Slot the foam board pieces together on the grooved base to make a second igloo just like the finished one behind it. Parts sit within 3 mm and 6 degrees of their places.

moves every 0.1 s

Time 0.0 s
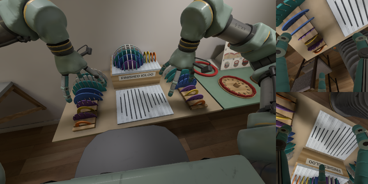C550 R544577329500600500401500489142t500418647i571541647m429541647e608540313 L444575321500600500599500511142t500582647i571459647m429459647e384532289

R500499499 L500499499
R500497499 L500497499
R500493499e499494501 L500493499e501494501
R500486499e499487501 L500486499e501487501
R500478499e499480501 L500478498e501480501
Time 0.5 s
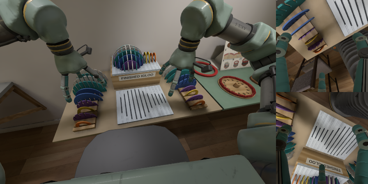C550 R544576329500600500401500489142t500418647i571541647m429541647e608540312 L444575321500600500599500511142t500582647i571459647m429459647e384531289

R500472498e499475501 L500472498e501475501
R500466498e498470500 L500466498e502470500
R500468499e499471500 L500468499e502472501
R500471499e499473501 L500471499e501474501
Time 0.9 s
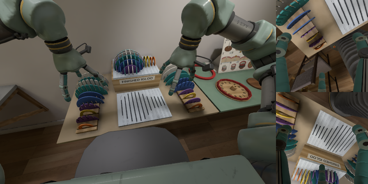C550 R544575329500600500401500489142t500418647i571541647m429541647e608539312 L444573321500600500599500511142t500582647i571459647m429459647e384530289

R500473499e499474501 L500473499e501475502
R500473499e499474501 L500473499e501474501
R500474499e499475501 L500474499e501475501
R500474498e499475501 L500474499e501475501
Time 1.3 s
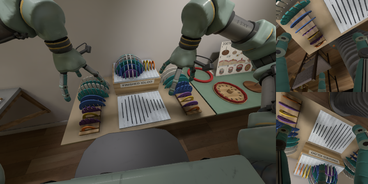C550 R544575329500600500401500489142t500418647i571541647m429541647e608539312 L444573321500600500599500511142t500582647i571459647m429459647e384530289

R500473498e499475501 L500473499e501474501
R500472499e499474501 L500472499e501474501
R500473499e499475501 L500473498e501475501
R500474499e499475501 L500474498e501476502
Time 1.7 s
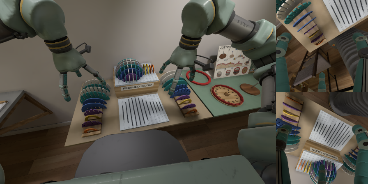C550 R544575329500600500401500489142t500418647i571541647m429541647e608539312 L444573321500600500599500511142t500582647i571459647m429459647e384530289

R500473499e499474501 L500473499e501475502
R500472499e499473501 L500472499e501473502
R500473499e499474501 L500473499e501473502
R500477498e500477501 L501477498e500476502
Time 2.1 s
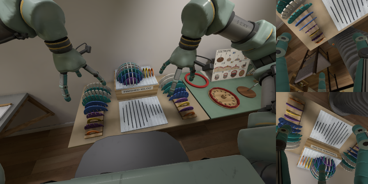C550 R544575329500600500401500489142t500418647i571541647m429541647e608539312 L444574321500600500599500511142t500582647i571459647m429459647e384531289

R500483498e500483501 L500484498e500483502
L500491499
L500496499
hold
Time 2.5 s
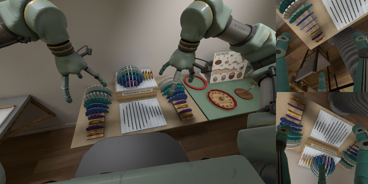C549 R544577329500600500401500489142t500418647i571541647m429541647e608540312 L444576321500600500599500511142t500582647i571459647m429459647e384532289

hold
hold
R501499498t500501500i499500500m501500500 L500498498500499500500t500499500i499501500m501500500
R506508495500497500500t500509500i492496500m508496500 L498501496500495500500t500491500i492505500m508505500
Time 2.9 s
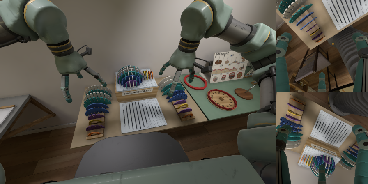C550 R544577329500600500401500489142t500419647i570541647m430541647e608540312 L444576321500600500599500512142t500581647i570460647m430459647e384532289

R514520492500494500500t500512500i490494500m510494500 L495506494500489500500t500488500i490506500m510506500
R525537488500489500500t500511500i491494500m509494500 L490513491500481500500t500489500i490505500m510506500
R534550484500486500500t500508499i491495499m509495499 L487518489500474500500t500492500i490505500m509505500
R541560480500483500500t500506500i491495500m509495500 L485522488500468500500t500494500i490505500m510506500
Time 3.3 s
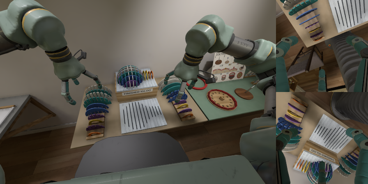C550 R552590325500600500403500477116t500433647i557533647m443533647e616547307 L441580318500600500594500534117t500567647i557467647m443467647e381535287

R543563479500482500500t500505500i491495500m509495500 L484524486500466500500t500495500i491506500m510506500
R544564478501482500500t500506500i490494500m510494500 L484524486501465500500t500495500i491506500m510505500
R543565478500482500500t500507500i490494500m510494500 L483524486500465500500t500493500i490506500m510505500
R543564479500482500500t500508500i490494500m510494500 L483524486500465500500t500492500i490506500m510506500
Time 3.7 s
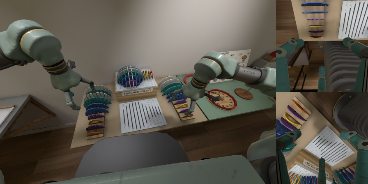C549 R567612318500600500410500457093t500441647i545526647m455526647e629558293 L435589314500600500573500568094t500560647i545474647m455474647e375543283

R541562480500482500500t500508500i490494500m510494500 L483525486500465500500t500491500i490506500m510506500
R535552483501485500500t500508500i490494500m510494500 L483525486500465500500t500492500i490506500m510506500
R527539486501488500500t500508500i490494500m510494500 L483525486500465500500t500492500i489506500m510506500
R516523491t500508500i489494500m511494500 L482525486500465500500t500492500i489506500m511506500
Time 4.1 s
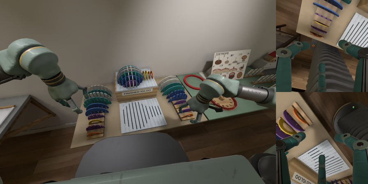C549 R578629313499600500419500442069t500451647i534520647m466520647e638564278 L430598310500600500540500592068t500549647i533481647m466481647e370551277

Rt500511500i489494500m511494500 L482525486500465500500t500489500i489506500m511506500
R502502498t500512500i489494500m511494500 L482525486500465500500t500488500i489506500m511506500
Rt500512500i489494500m511494500 L482525486500465500500t500488500i489506500m511507500
Rt500512500i493496500m507496500 L483524486500465500500t500487500i495503500m505503500
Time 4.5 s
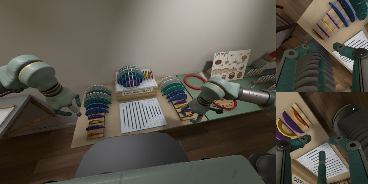C549 R579631313500600500419500441040t500465647i521512647m479513647e639564276 L424606306500600500501500600040t500535647i521488647m479488647e366558269

Rt500513500i495497500m505497500 L483524486500465500500t500487499i495503499m505503499
Rt500513500i496498500m504498500 L483524486500465500500t500487499i496502499m504502499
Rt500503499i494496498m506496498 L483525486500465500500t500496498i493504497m507504497
Rt500513494i481489490m519489490 L483525486500465500500t500488494i480512489m520512489
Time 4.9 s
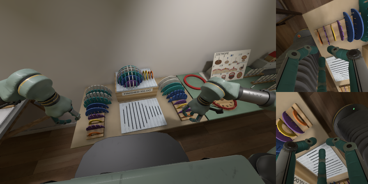C549 R579631313500600500419500441023t500477646i515509646m485509646e639564276 L418615302500600500461500592022t500523645i515491645m485491645e362563261

Rt500504499i496497498m504497498 L483525486500465500500t500498500i500501500m500501500
Rt500513496i488493493m512493493 L483525486500465500500t500489497i490506495m510506495
Rt500496503i509506505m491506505 L483525486500465501500t500505503i509494505m491494505
Rt500497502 L484524486500465500500t500500501i500499501m500499501
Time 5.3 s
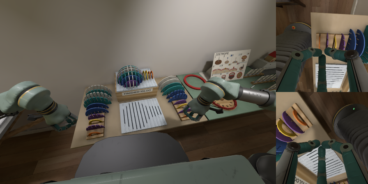C549 R579631313500600500419500441009t500484645i509505644m491505644e639564276 L413624298500600500427500569010t500517644i510494643m490495643e360567252

L484523487500467500500t500504503i509495504m491495504
L487519488500472500500
Ri502501500m498501500 L490514491500479500500i505497502m495497502
L494508494500487500500
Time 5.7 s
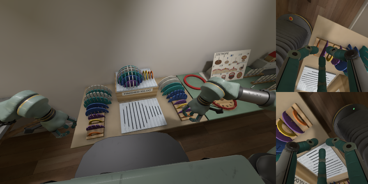C549 R579631313500600500419500441021t500481646i516510647m484510647e639564276 L408630294500600500410500543021t500519646i516491646m484491646e358569245

hold
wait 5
R500498498 L500498498
hold
R500498498 L500498498
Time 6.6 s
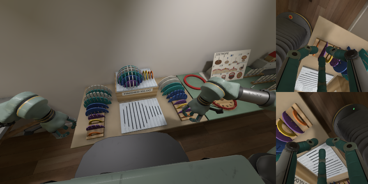C549 R579631313500600500419500441022t500481646i516510646m484510646e639564276 L408631294500600500409500540022t500519647i516490646m484491646e358569244

hold
hold
B502497501
B509487505
B519475510
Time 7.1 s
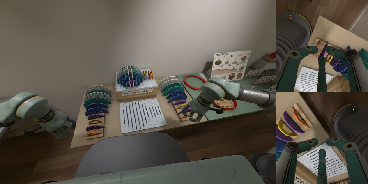C549 R580630313500600501419501441022t500481646i516510646m484510646e641564278 L408631294501600500409501540022t500519647i516490646m484491646e360569246

L505498503500500501500 B527465514
B531459515
B532457516
B529461515
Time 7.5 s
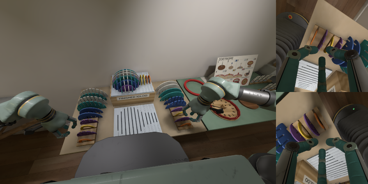C550 R579631313499600500419499441022t500481646i516510646m484510646e638564275 L408631294500600500409500541022t500519646i516490646m484490646e358569244

B523470512
B513483507
hold
hold
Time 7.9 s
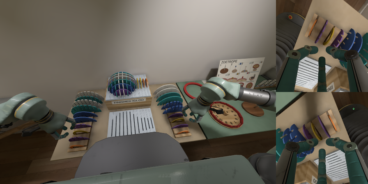C550 R578631311499600500419499441022t500481646i516510646m484510646e637564274 L406631292500600500408500540022t500519646i516490646m484490646e355568240

hold
hold
R505502503499500500500
hold
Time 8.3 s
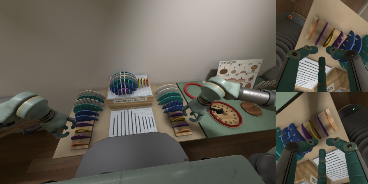C549 R580631313500600500419500441022t500481646i516510646m484510646e639564277 L408631294500600500409500540022t500519646i516490646m484490646e359569245

hold
hold
hold
hold
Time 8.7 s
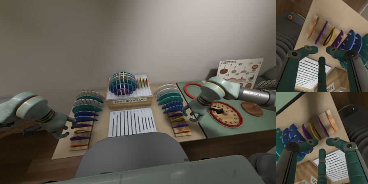C549 R579631312500600500419500441022t500481646i516510646m484510646e639564276 L408631294500600500409500540022t500519646i516490646m484490646e358568244

hold
hold
hold
R500502506500496500500 L500504498500504500500
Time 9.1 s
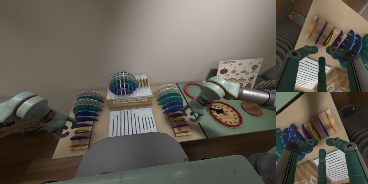C549 R579631313500600500419500441022t500481646i516510646m484510646e639564276 L408631294500600500409500540022t500519646i516490646m484490646e358568244

R498504513500492500500 L500509497500509500500
R497506519500484500500 L499513496500517500500
R496507523500477500500 L500514497500523500500
R496508525500472500500 L500515497500528500500
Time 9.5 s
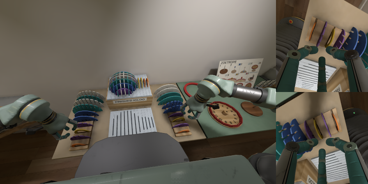C549 R579633318500600500429500429022t500481646i516510646m484510646e637565280 L408635293500600500416500554022t500519646i516490646m484490646e358569244

R496509526501469500500 L500516497500530500500
R497509526501468500500 L500516496500531500500
R497509526501467500500 L500516496500532500500
R497509525500468500500 L500516496500532500500
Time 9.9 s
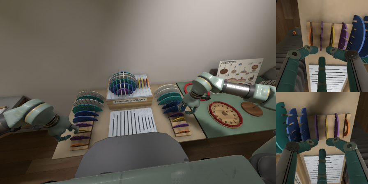C549 R577636327500600500459500409022t500481646i516510646m484510646e633567286 L408640292500600500440500580022t500519646i516490646m484490646e358571243

R496510525500468500500 L500516496500532500500
R496510524500468500500 L500516497501531500500
R497511523501470500500 L500515497501529500500
R497512521501475500500 L500515497500524500500
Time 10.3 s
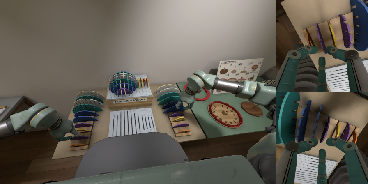C549 R576640336500600499495499400022t500481646i516510646m484510646e630568292 L408646291500600500473500596022t500519646i516490646m484490646e358572243

R498512518501483500500 L500513497500518500500
R498509511500490500500 L500509498
hold
hold
